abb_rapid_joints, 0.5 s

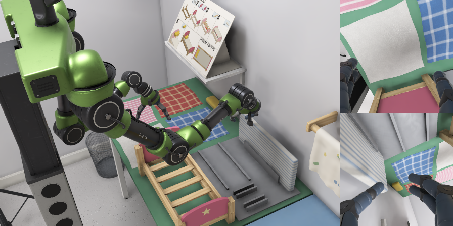R joints -12 32 75 5 -66 -138, 707 -1 221, 1 53 -85, -94 29 16, 42, tips 0 -30 146, 12 29 147, -12 29 147. L joints 16 -17 129 25 -80 142, 394 261 159, 0 0 -100, 90 -43 0, 126, tips 0 75 145, 12 -74 147, -12 -74 147. Torso joints 688. Base. Camera -46 -1121 1292, 28 74 -61, 91 -41 -8
T_ROB_R: MoveAbsJ [-12.3,31.7,74.7,5.3,-65.8,-137.6], vmax, fine, tool0;
T_ROB_R: g_MoveTo 41.8;
T_ROB_R: Set_thumb [0.0,-29.8,145.6];
T_ROB_R: Set_index [11.5,28.9,147.1];
T_ROB_R: Set_middle [-11.5,29.2,146.6];
T_ROB_L: MoveAbsJ [15.6,-17.1,128.7,25.2,-80.3,141.9], vmax, fine, tool0;
T_ROB_L: g_MoveTo 126.1;
T_ROB_L: Set_thumb [0.0,75.2,145.4];
T_ROB_L: Set_index [11.5,-74.1,146.5];
T_ROB_L: Set_middle [-11.5,-74.1,146.5];
Set_torso [688.0];
Set_base [0.0,0.0,0.0];

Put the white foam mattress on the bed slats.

T_ROB_R: MoveAbsJ [-10.6,39.2,64.5,-1.2,-63.3,-159.5], vmax, fine, tool0;
T_ROB_R: g_MoveTo 41.6;
T_ROB_R: Set_thumb [0.0,-29.2,145.5];
T_ROB_R: Set_index [11.5,28.5,147.0];
T_ROB_R: Set_middle [-11.5,28.5,146.5];
Set_base [-0.1,0.0,0.0];
